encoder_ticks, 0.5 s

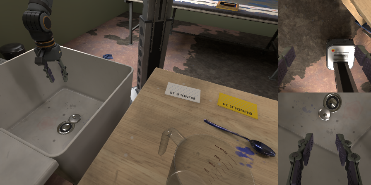R joints -36 74 69 91 -49 -11, 269 -643 298, 4 -1 -100, -26 -96 0, 44. L joints 50 0 53 0 -103 0, 641 216 460, 0 0 -100, 0 -100 0, 106. Torso joints 842. Camera 883 -523 717, -67 29 -68, 36 93 5
1639,2890,2836,3079,1491,1921,44,2619,2049,2649,2048,877,2047,106,842

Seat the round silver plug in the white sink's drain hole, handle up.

1664,2867,2825,3051,1478,1918,44,2616,2049,2643,2048,885,2047,106,792
